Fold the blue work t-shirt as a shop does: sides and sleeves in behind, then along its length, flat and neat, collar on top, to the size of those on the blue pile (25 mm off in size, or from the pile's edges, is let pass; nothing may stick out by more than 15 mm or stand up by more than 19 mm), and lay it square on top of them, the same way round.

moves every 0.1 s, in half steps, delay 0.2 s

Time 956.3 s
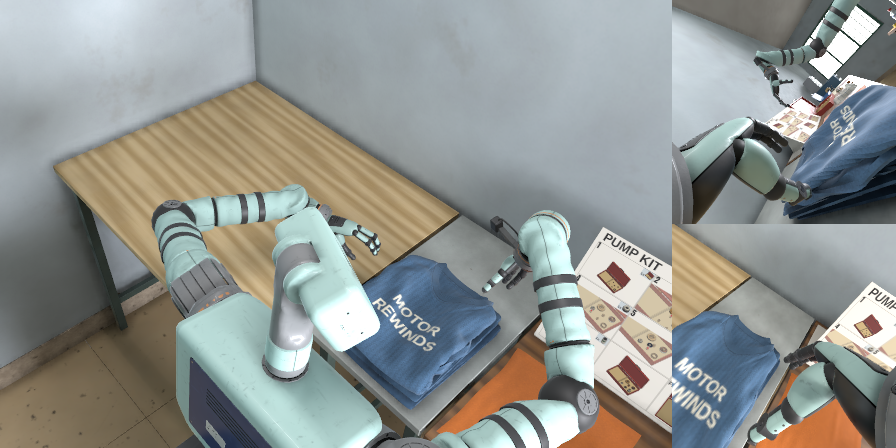C544 R593733449451586489567546559080t513489603i518589604m503589606e601714371 L527763494559575472431566530055t513495605i518427605m503427605e422735483

L499522488495516491500t500499500i500501500e529554486
L501520489495514493500t500497500i500502500m500501500e531548486
L501518489495512493500t500501500i500499500e531542486
L503516490496510494500t499500500i501500500e529534487
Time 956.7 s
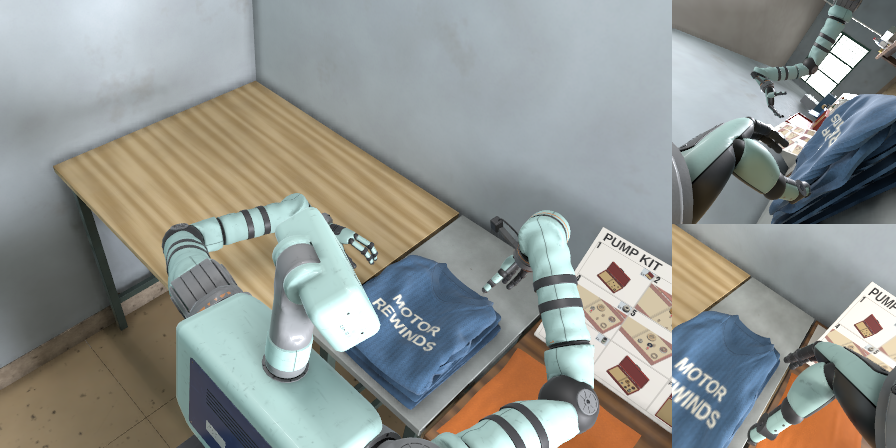C544 R593733449451586489567546559080t513489603i518589604m503589606e601714371 L527768492562569463441572536052t513493605i517429605m503428605e427747480

L503514490498510495500t500501500i500499500e527528491
L503510490497508496500t500499500i500501500m500501500e524524492
L502508492497506496500e519518494
L501504494t500496500i500502500m500501500e514514494
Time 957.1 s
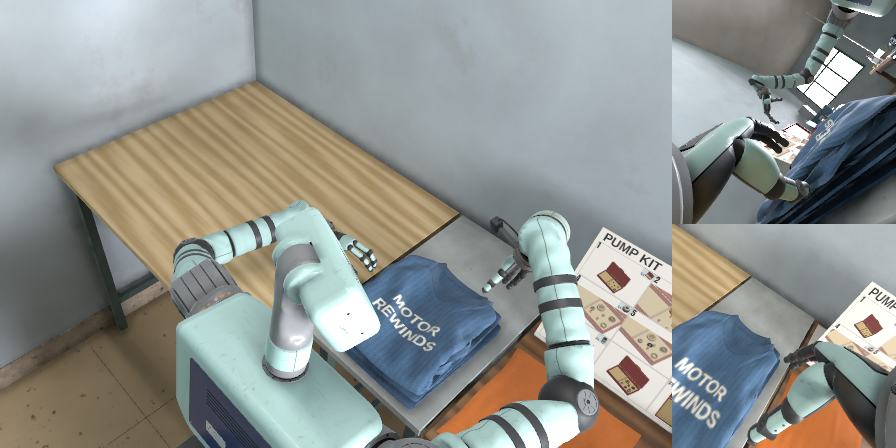C544 R593733449451586489567545559080t513489603i518589604m503589606e601714371 L528771490562565456447576538052t513493605i518428605m503428605e432754477

L500500496500502500500t500499500i500501500e512512495
hold
Lt500501500
Lt500501500
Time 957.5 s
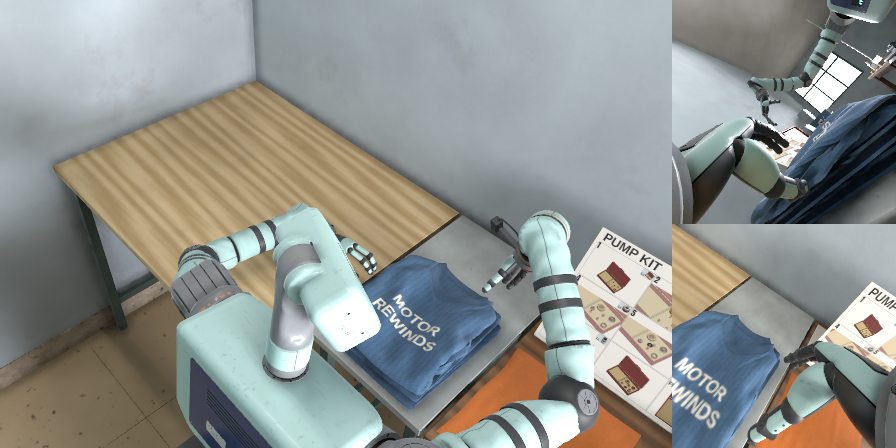C544 R593733449451586489567545559080t513489603i518589604m503589606e601714371 L528773490561564454448577538049t513491605i518430605m503429605e434756476

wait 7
L500500496
L504504493501500498500
L504506493e513514491
L504506493e513514491
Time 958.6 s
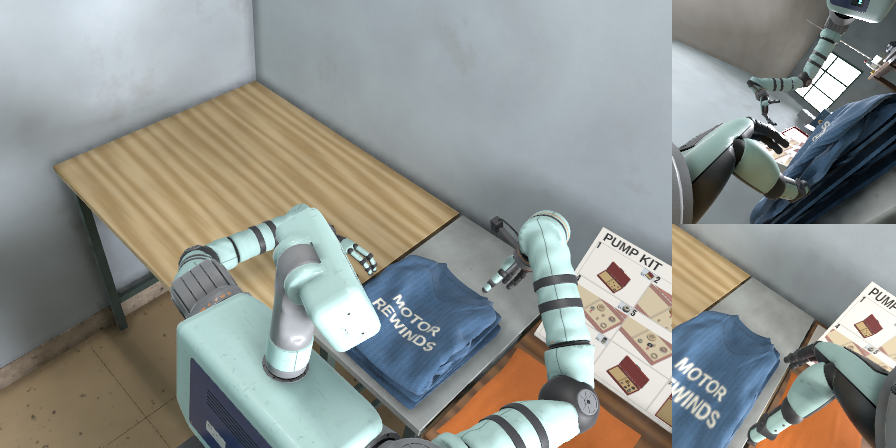C544 R593733449451586489567545559080t513489603i518589604m503589606e601714371 L528773489562564455449577538049t513491605i518430605m503429605e434757476

L504504491e512510495
L504504491e510510494
L506504492e512510495
L507502490e512510495
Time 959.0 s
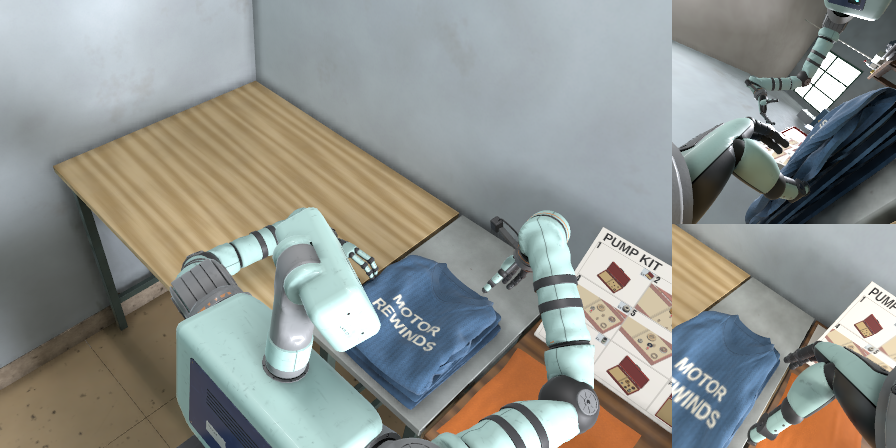C544 R593733449451586489567546559080t513489603i518589604m503589606e601714371 L529775488562564455449577538049t513491605i518430605m503429605e436759474

L507498490e510508494
L505498489e510508494
L505498489e510508494
L508496488e511508496
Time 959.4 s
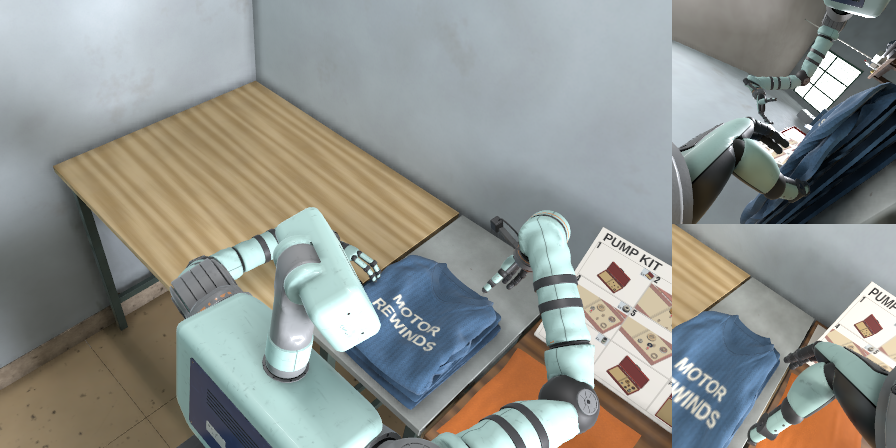C544 R593733449451586489567546559080t513489603i518589604m503589606e601714371 L531776487562564455449577538049t513491605i518430605m503429605e437761472

L508496488e511508496
L507496490e509508495
L507494490e510508494
L508494488e512508495
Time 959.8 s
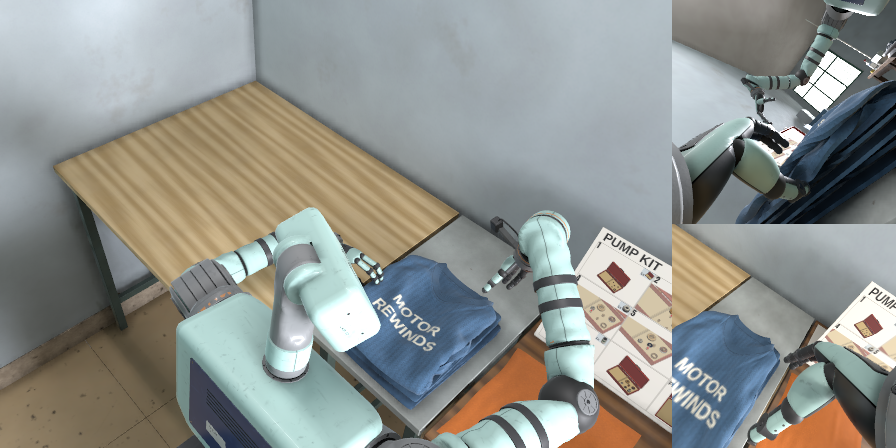C544 R593733449451586489567546559080t513489603i518589604m503589606e601714371 L532776485562564455449577538049t513491605i518430605m503429605e438763471

L508494488e510508494
L505494489e510508494
L507494490e510506494
L507494490e511506496
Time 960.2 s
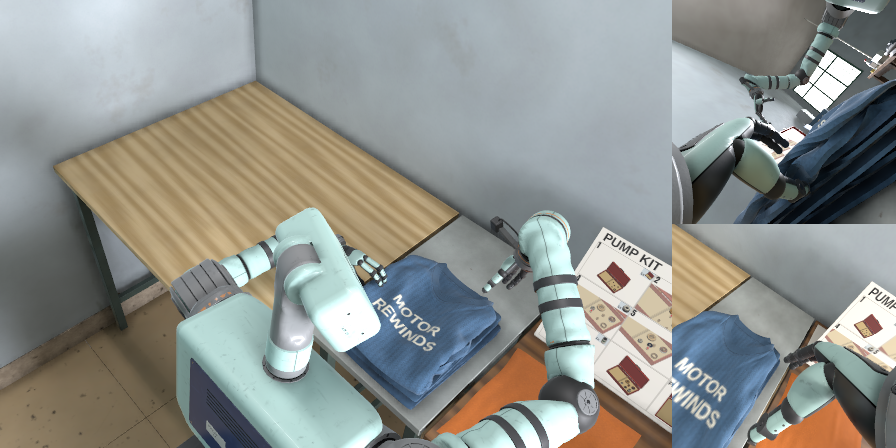C544 R593733449451586489567546559080t513489603i518589604m503589606e601714371 L534775483562564455449577538049t513492605i518430605m503429605e440765469

L507496490
L506496492
hold
L500496496
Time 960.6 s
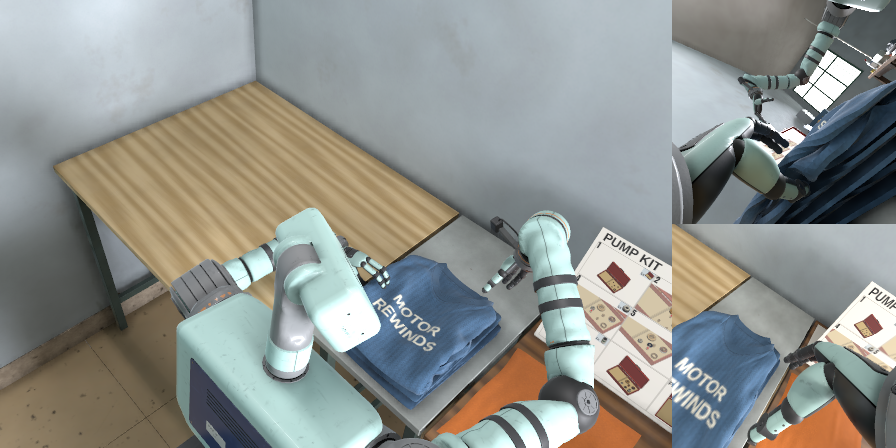C544 R593733449451586489567546559080t513489603i518589604m503589606e601714371 L536775481562564455449577538050t513492605i518430605m503429605e441766468

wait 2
L497496501
L493496505
L488496510
L482496514
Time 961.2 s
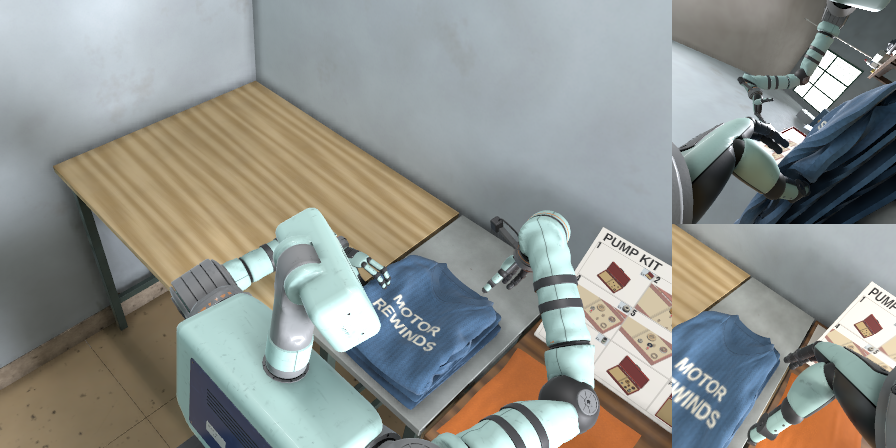C544 R593733449451586489567545559080t513489603i518589604m503589606e601714371 L536775481562564455449577538050t513492605i518430605m503429605e441766468

L480494519
L479492521
L480490519e502494505
L480488517e506500501
